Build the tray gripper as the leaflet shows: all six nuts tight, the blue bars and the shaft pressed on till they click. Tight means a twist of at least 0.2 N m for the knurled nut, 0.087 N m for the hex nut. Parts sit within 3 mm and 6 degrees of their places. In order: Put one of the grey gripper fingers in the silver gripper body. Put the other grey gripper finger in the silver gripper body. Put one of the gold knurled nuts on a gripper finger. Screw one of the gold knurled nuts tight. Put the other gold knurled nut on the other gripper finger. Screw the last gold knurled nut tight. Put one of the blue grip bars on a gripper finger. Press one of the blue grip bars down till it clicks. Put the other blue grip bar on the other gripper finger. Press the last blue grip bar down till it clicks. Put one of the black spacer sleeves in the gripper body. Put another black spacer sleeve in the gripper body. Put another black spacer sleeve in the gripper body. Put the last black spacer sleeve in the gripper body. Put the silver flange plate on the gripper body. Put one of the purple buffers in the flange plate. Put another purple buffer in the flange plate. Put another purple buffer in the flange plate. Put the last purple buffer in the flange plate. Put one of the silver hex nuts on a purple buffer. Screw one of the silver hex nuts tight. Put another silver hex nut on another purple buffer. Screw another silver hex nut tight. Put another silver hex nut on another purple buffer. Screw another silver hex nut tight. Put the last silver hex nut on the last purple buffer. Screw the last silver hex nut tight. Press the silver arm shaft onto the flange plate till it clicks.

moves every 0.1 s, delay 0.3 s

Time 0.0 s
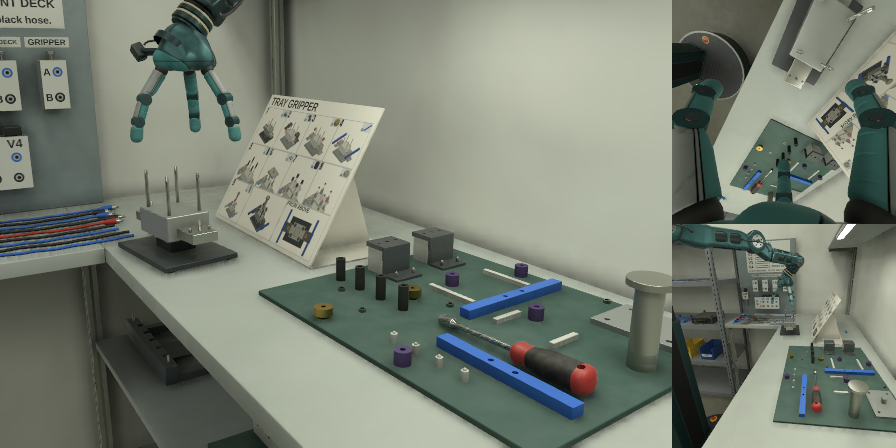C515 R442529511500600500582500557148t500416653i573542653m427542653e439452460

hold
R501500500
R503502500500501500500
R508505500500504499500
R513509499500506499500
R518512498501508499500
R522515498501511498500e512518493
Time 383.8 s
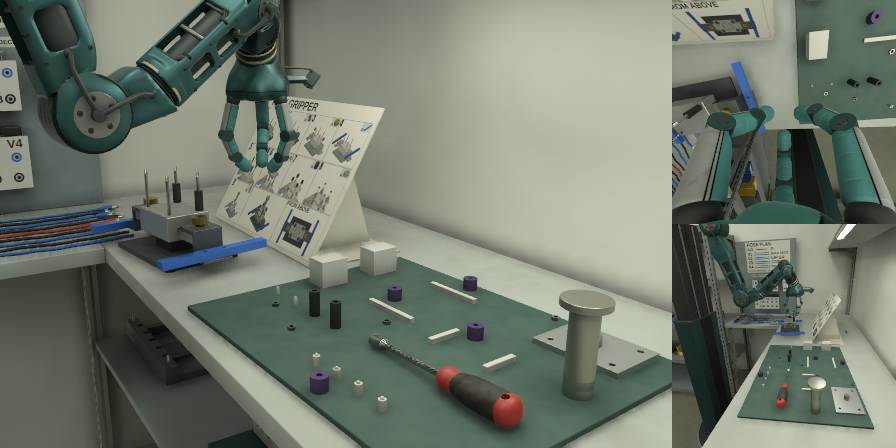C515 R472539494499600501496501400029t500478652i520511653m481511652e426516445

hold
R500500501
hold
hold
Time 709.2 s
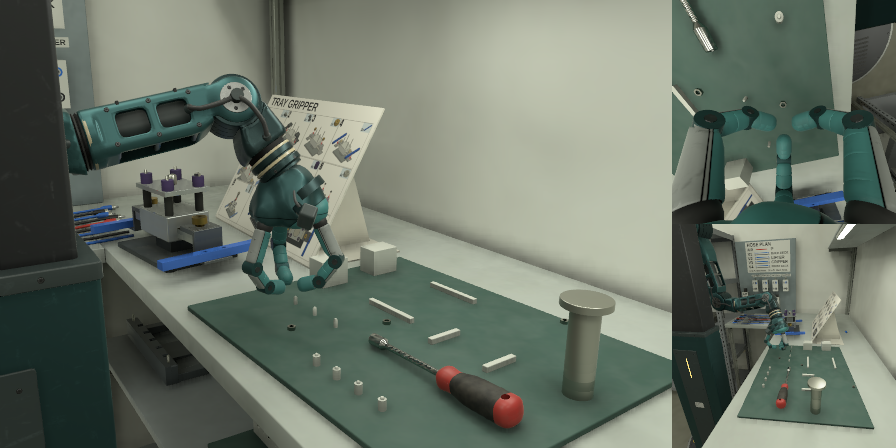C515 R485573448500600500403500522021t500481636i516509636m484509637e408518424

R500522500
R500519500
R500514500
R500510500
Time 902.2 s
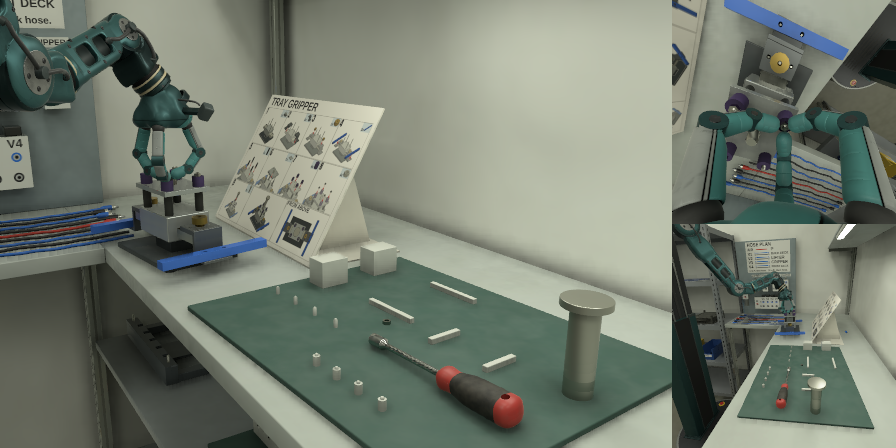C515 R429552525500600500417500444013t500485636i512507636m487507636e400505452

R500500500501480500500
R500500500501481500500
R500500500500483500500
R500500500500490500500
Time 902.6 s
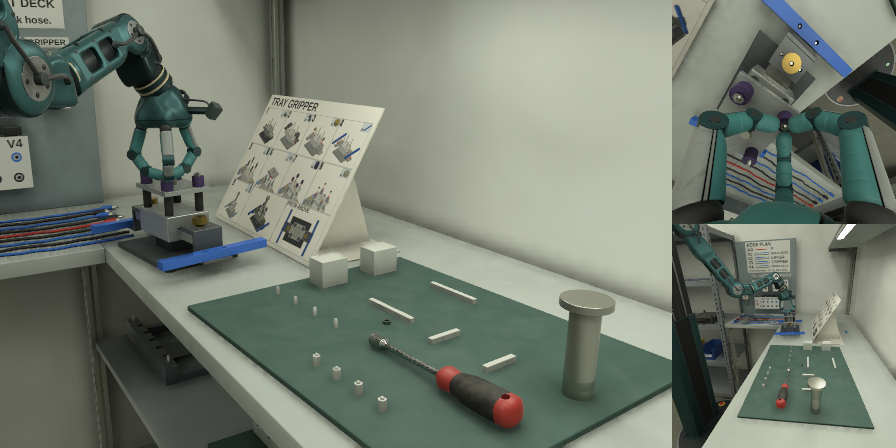C515 R429552525500600499435499424013t500485636i512507636m487507636e402506449

hold
hold
Rt500504500i497498500m503498500
Rt500505500i496498500m504498500
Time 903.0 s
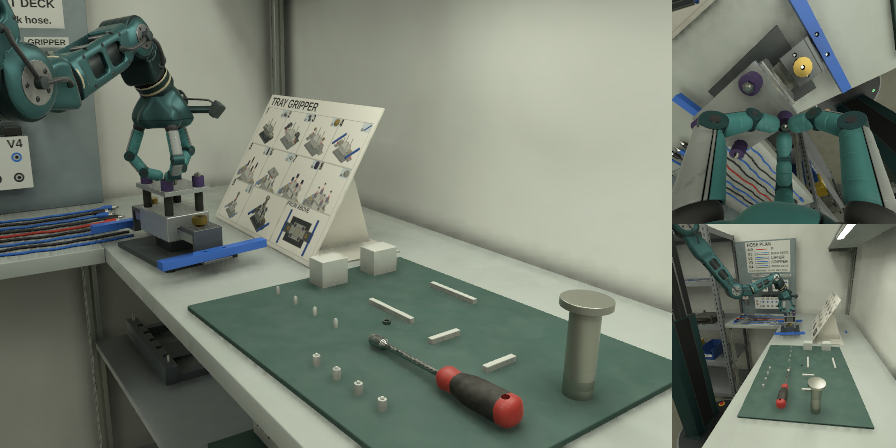C515 R429552525501600500455500411013t500485636i512507636m487507636e403507447

R500500499m504498500
Rt500504500i501500500m504497500
Rt500499500i499500499m501500499
R500501500500504500500t500502498i495497496m505497496
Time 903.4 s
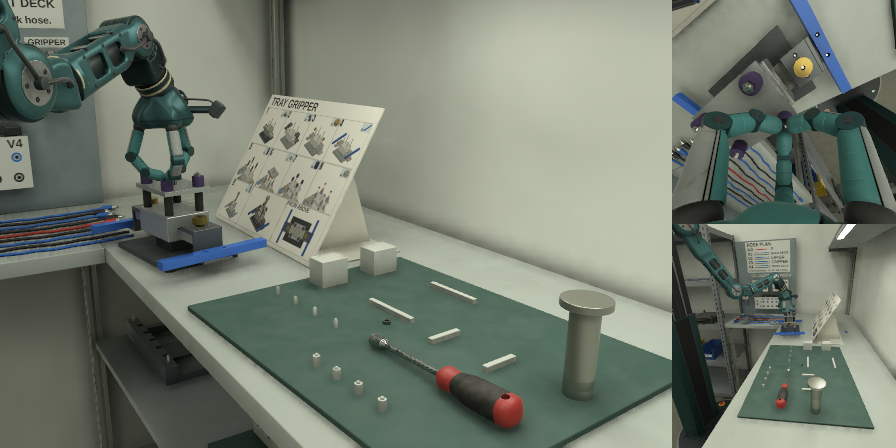C515 R429552525500600500455500411007t500489636i511506637m490506637e403507447

R500502499499523501500t500503498
R500501500499544501500i495497498
R500501500500556500500
R500501500500559499500
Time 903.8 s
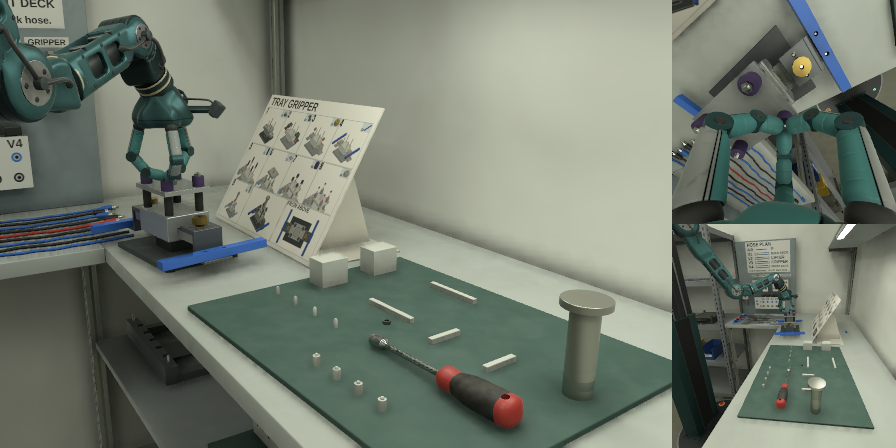C515 R429552525500600500450500413005t500490636i510506636m491505636e402507447

R500502500499560499500
R500502500499559499500
R500502501500559500500t500504498i495497497m505497497
R500502501500558500500m506496496
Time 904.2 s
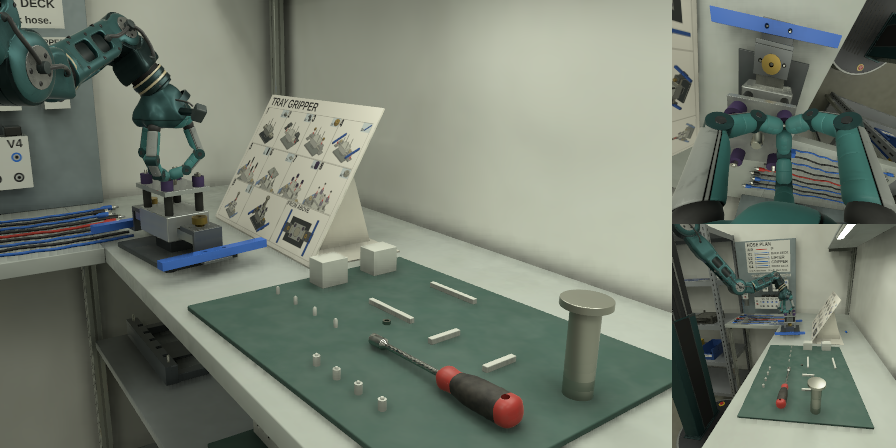C515 R429552525499600500404500473005t500490636i510506636m491505636e400503454

R500502501499552500500t500505497i494496496
R499502501499546500500i492495495m507495495
R499502500499538500500t500506496i491495494
R499502500499523501500t500507495i490494493m508495494
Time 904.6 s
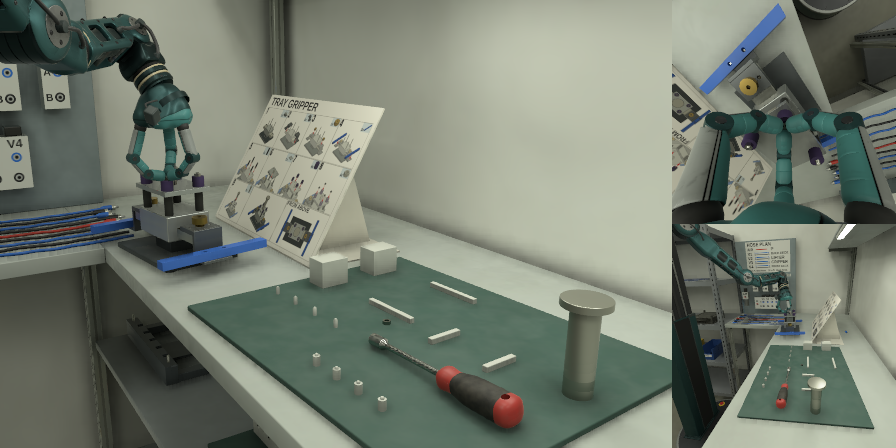C515 R429552525500600501415500553006t500489636i511506637m491505636e402491468

hold
Rt500508495i489493492m509494493
Rm510494492
R499502500500500500500t500505496i492495494m507496495
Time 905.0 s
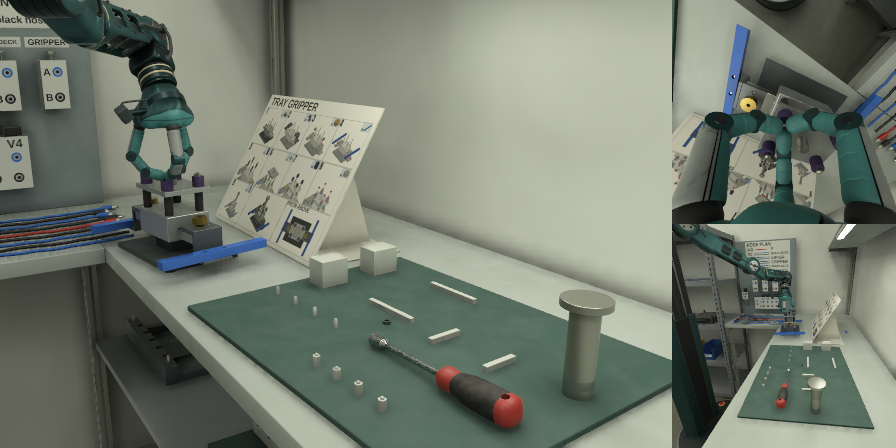C515 R429552525500600500445501584006t500489636i511506637m491505636e406476478

Rt500501499i498499499m502499499
R499502501500497500500t500499500i501500500m499500500
R499502501500490501500t500498500i502501500m499501500
R499502500500484501500t500497500i502501500m498501500
R499501500500481500500t500497500i503502500m497502500
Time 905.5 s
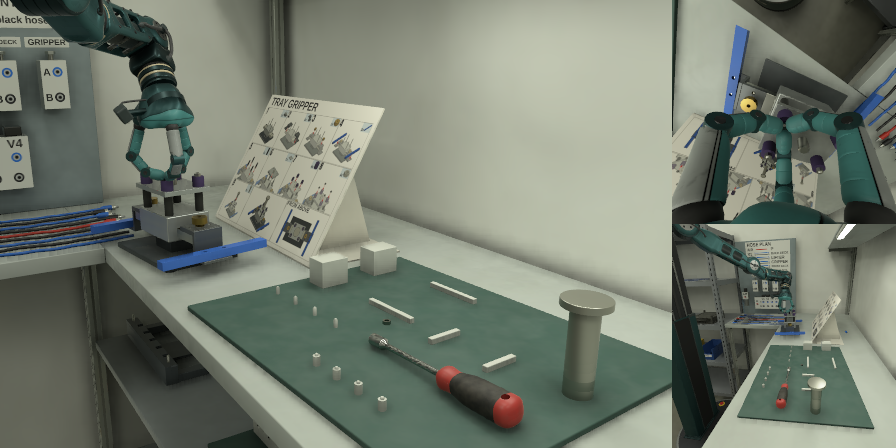C515 R429552525501600500446501584006t500489636i510506637m491505637e406476478

R500500500500480500500i502501500
R500500500500480500500m497501500
R500500499501481500500m499501500
R500500500501481500500
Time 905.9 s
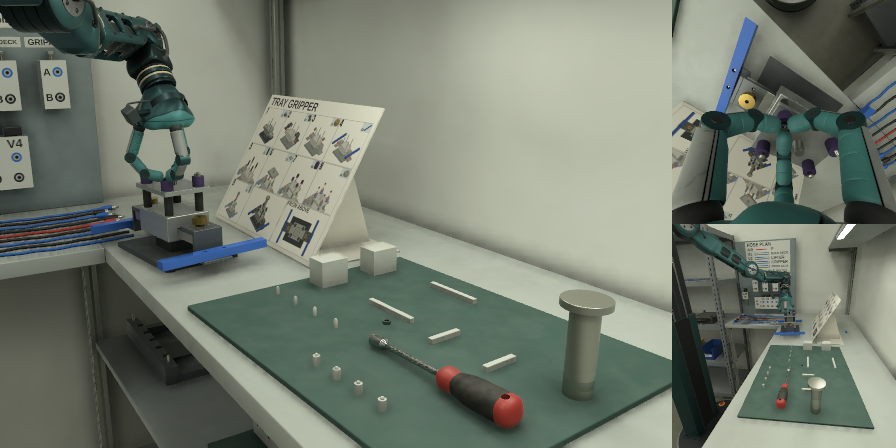C515 R429552525500600499431501572011t500486636i512507637m489506636e404482474

R500500500500481500500
R500500500500480500500
R500500500500480500500
R500500500500481500500t500499501
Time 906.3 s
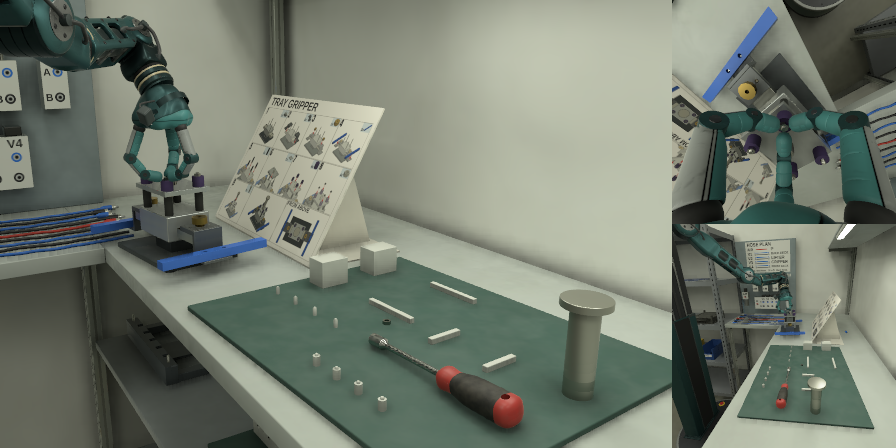C515 R429552525500600500414500550014t500486636i513508637m487508636e402490469

R500500500501481500500
R500501500501481500500
R500500500500481500500
R500500500500481500500
